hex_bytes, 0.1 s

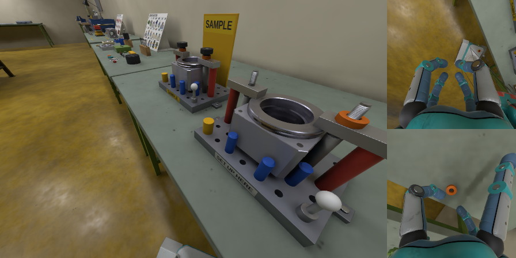R 672 173 -194, 0 100 -1, 94 1 35, 33, tips 0 -23 111, 95 0 110, 0 23 111, -96 0 109. L -349 -79 278, 0 100 1, 72 0 70, 24, tips 0 19 123, 19 0 123, 0 -19 123, -19 0 124. Base. Camera 1031, 0 66 75, 100 0 0

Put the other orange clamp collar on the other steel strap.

8127EF840800800800B708007D380080080080080082B805800800800800800800800800800CDC800800800800800800800800800800800800800800800
